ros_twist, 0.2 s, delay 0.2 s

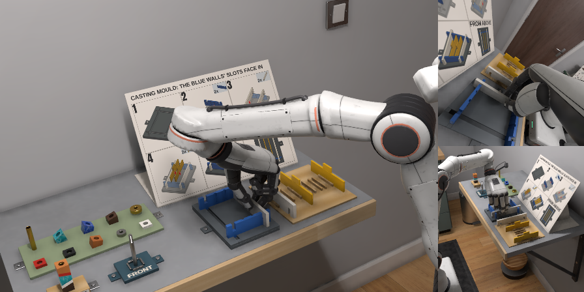R 512 184 54, 1 -6 -100, 0 -100 6, 2, tips 22 56 176, 33 79 178, 9 79 177, -14 57 89, -27 51 83. Camera -462 752 803, 79 -40 -47, -48 -87 -8

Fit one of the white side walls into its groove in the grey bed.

twist: {linear: {x: 0.001, y: 0.000, z: -0.006}, angular: {x: 0.00, y: 0.00, z: 0.00}}
gripper: {position: 0.000}
thumb: {thumb_x: 0.000, thumb_y: 0.000, thumb_z: 0.000}
index: {index_x: 0.000, index_y: 0.000, index_z: 0.000}
middle: {middle_x: 0.000, middle_y: 0.000, middle_z: 0.000}
ring: {ring_x: 0.000, ring_y: 0.000, ring_z: 0.000}
little: {little_x: 0.000, little_y: 0.000, little_z: 0.000}
